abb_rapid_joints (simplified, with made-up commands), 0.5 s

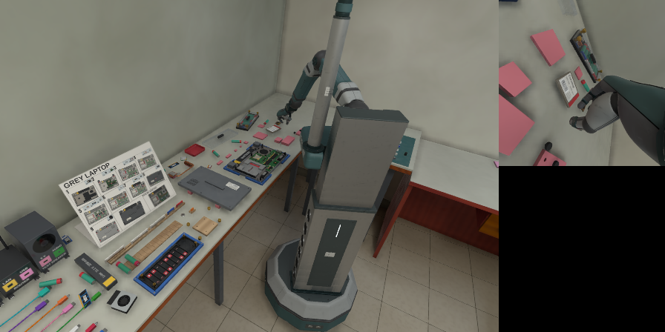R joints -21 61 91 -13 -45, 664 223 893, 35 -32 -88, 55 83 -8, 11, tips 15 28 124, 15 66 125, 6 43 74. Torso joints 771. Base. Camera -1045 412 1737, 81 1 -58, 6 -100 5
MoveAbsJ [-21.5,60.8,91.0,-13.3,-45.3], v10, fine, tool0;
g_MoveTo 11.1;
Set_thumb [15.2,28.3,124.2];
Set_index [15.2,65.5,125.2];
Set_middle [6.1,43.4,74.1];
Set_torso [771.1];
Set_base [0.0,0.0,0.0];

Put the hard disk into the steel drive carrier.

MoveAbsJ [-24.3,68.3,74.9,-4.8,-32.8], v150, fine, tool0;
g_MoveTo 55.5;
Set_thumb [15.1,-1.6,124.3];
Set_index [15.2,95.4,125.3];
Set_middle [5.8,43.5,73.3];
